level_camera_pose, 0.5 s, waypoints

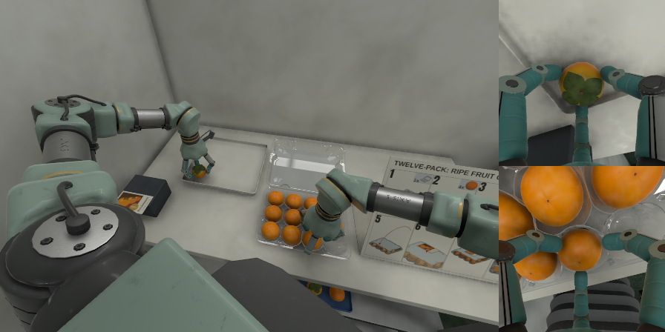R 191 593 273, 0 100 0, 44 0 -90, 52, tips 0 -33 136, 31 16 138, -30 16 138. L -195 588 548, 0 100 0, 99 0 -15, 53, tips 0 33 147, 31 -18 147, -30 -17 147. Base. Head 39 46. Camera 625, 0 72 69, 100 0 0
R548648318500600500544500410052t500500500i500500500m500500500 L451647387500600500599500485053t500500500i500500500m500500500 B500500500 E500500

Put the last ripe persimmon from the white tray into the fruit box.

R548634318497600501544502410057t500497504i502502501m498503502 L451647387500600500599500485035t500494499i492505498m508505498
